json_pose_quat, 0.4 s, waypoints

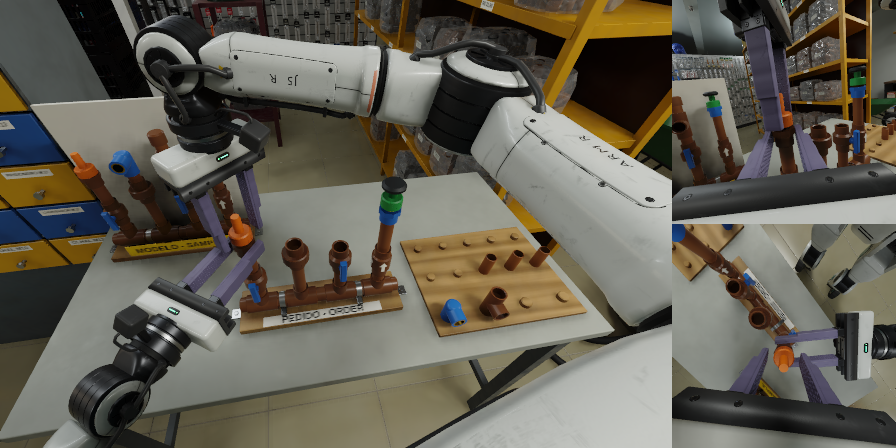R 508 -20 260, 1 0 -100, -47 89 0, 57. L 510 -23 224, 67 -74 0, -74 -67 0, 39. Base. Head -24 45. Camera 144 -33 606, 65 -29 -71, -41 -91 0
{"right": {"position": [0.508, -0.020, 0.260], "rotation": [0.003, -0.240, 0.971, -0.001], "gripper": 0.057}, "left": {"position": [0.510, -0.023, 0.224], "rotation": [0.287, 0.648, -0.285, 0.646], "gripper": 0.039}, "base": [0.000, 0.000, 0.000], "head": [-0.417, 0.786]}

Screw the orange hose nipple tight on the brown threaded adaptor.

{"right": {"position": [0.509, -0.020, 0.260], "rotation": [0.002, -0.240, 0.971, -0.001], "gripper": 0.051}, "left": {"position": [0.509, -0.022, 0.223], "rotation": [0.284, 0.649, -0.283, 0.647], "gripper": 0.000}, "head": [-0.415, 0.785]}
